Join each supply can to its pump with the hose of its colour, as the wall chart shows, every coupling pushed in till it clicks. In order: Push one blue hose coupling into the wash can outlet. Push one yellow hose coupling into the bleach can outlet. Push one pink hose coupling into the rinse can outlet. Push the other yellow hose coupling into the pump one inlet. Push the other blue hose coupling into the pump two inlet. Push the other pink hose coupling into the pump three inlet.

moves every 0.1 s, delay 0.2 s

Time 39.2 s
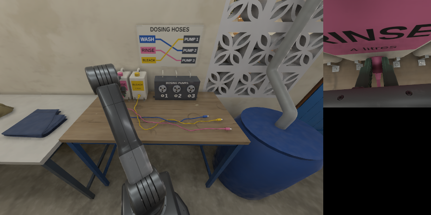C537 R416625456501584554600500499016e448539346

R501499499500500500518
hold
hold
hold
hold
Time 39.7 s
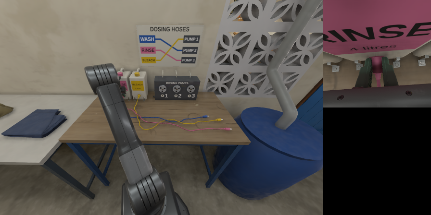C537 R416625456501584554600500499016e448539346

hold
R501499499
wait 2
R501494494
R503487487
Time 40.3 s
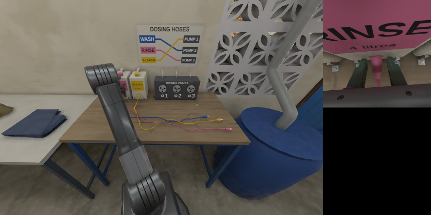C537 R416625456501584554600500499034e448539346

R509480477500502500500
R517476470500505500500
R528478466501507500500
R538483465500509500500
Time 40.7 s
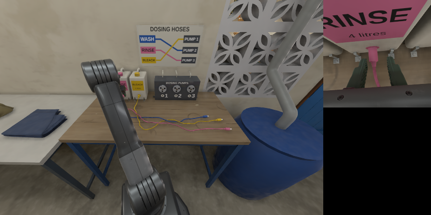C537 R419619449502584554600500497034e450534341

R544487468500511500500
R547491471500511500500
R549494474500511500500
R550495476500511500500
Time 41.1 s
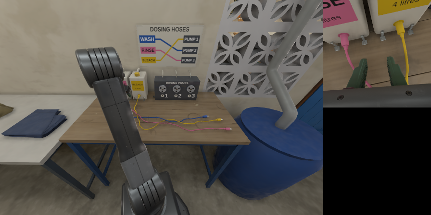C537 R435612435510583554598500482034e459523328

R551497477500511500500
R552498478500512500500
R552498479500512499500
R552499480500511499500
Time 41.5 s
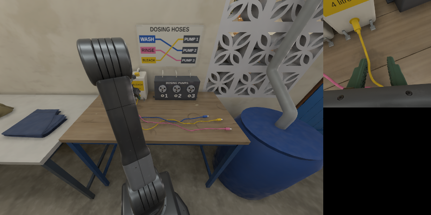C537 R458611424518583552594501466034e469517319

R552500482500511499500
R552501483500511500500
R552501483500511500500
R553501483500511499500
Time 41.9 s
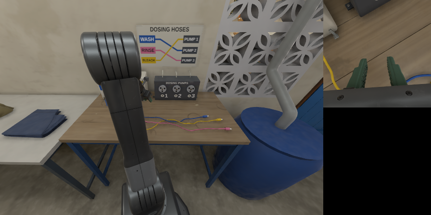C537 R481611416527583549587500451034e477514312

R553501484500511499500
R553502484500511499500
R553502485500511499500
R553502486500511500500
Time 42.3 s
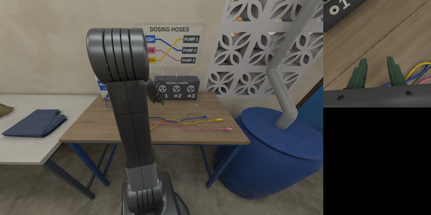C537 R504611409535583544578500437034e483512308

R553503487500511500500
R553503487500511499500
R553504487500511499500
R553504488500511499500
